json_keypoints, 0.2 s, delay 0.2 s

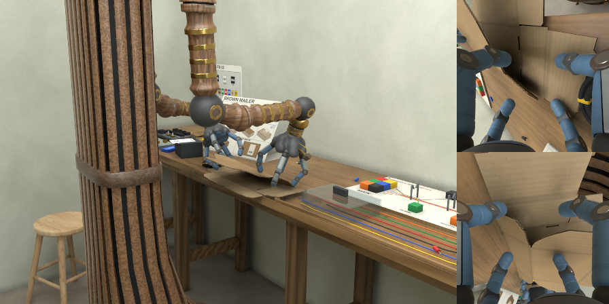R 472 -98 59, -15 32 -93, -66 67 34, 114, tips 0 -65 179, 64 0 179, -2 68 179, -65 0 179. L 458 247 49, 1 -74 -67, -71 47 -53, 98, tips 0 58 178, 59 2 179, 0 -60 179, -60 0 179. Base. Camera -650 -1582 594, 51 83 -23, 85 -52 -1
{"right": {"points": [489.9, -136.0, 170.7, 515.5, -142.6, 35.9, 427.5, -52.5, 81.2], "thumb": [0.0, -65.2, 179.1], "index": [64.5, 0.0, 179.2], "middle": [-1.9, 68.2, 178.9], "ring": [-64.8, -0.4, 179.3]}, "left": {"points": [457.1, 336.6, 129.7, 415.9, 275.0, 18.3, 499.7, 219.8, 80.4], "thumb": [0.0, 57.8, 178.2], "index": [58.8, 2.0, 178.6], "middle": [-0.1, -59.8, 179.1], "ring": [-59.8, -0.3, 178.8]}, "base": [0.0, 0.0, 0.000]}

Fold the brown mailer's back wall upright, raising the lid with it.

{"right": {"points": [499.5, -152.0, 161.5, 505.1, -135.9, 27.0, 439.4, -51.5, 93.4], "thumb": [0.0, -65.1, 179.0], "index": [64.9, 0.0, 179.3], "middle": [1.6, 60.6, 179.4], "ring": [-64.8, -0.4, 179.4]}, "left": {"points": [456.3, 336.7, 122.4, 409.2, 278.8, 6.6, 505.2, 215.8, 78.1], "thumb": [0.0, 75.0, 180.3], "index": [60.6, -2.0, 179.5], "middle": [-0.1, -60.1, 179.2], "ring": [-73.7, 2.9, 180.5]}, "base": [0.0, -0.1, 0.000]}
